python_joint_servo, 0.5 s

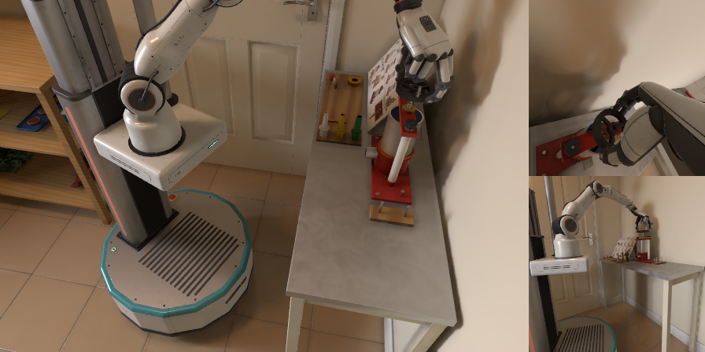R joints -42 36 59 -61 86 49, 673 404 1050, 0 -1 -100, 91 -42 0, 90, tips 21 8 177, 34 119 178, 9 120 178, -14 61 79, -31 59 72. Torso joints 457. Base. Camera 827 -538 1594, -40 58 -71, 83 56 -1
arm.servo_j([-0.740, 0.635, 1.022, -1.065, 1.510, 0.853])
arm.gripper.move(0.090)
arm.move_thumb(0.021, 0.008, 0.177)
arm.move_index(0.034, 0.119, 0.178)
arm.move_middle(0.009, 0.120, 0.178)
arm.move_ring(-0.014, 0.061, 0.079)
arm.move_little(-0.031, 0.059, 0.072)
torso.move(0.457)
base.move(0.000, 0.000, 0.000)

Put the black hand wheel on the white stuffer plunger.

arm.servo_j([-0.737, 0.599, 1.087, -1.038, 1.438, 0.903])
arm.gripper.move(0.076)
arm.move_thumb(0.023, 0.040, 0.174)
arm.move_index(0.032, 0.103, 0.177)
arm.move_middle(0.009, 0.105, 0.175)
arm.move_ring(-0.015, 0.061, 0.079)
arm.move_little(-0.030, 0.059, 0.072)
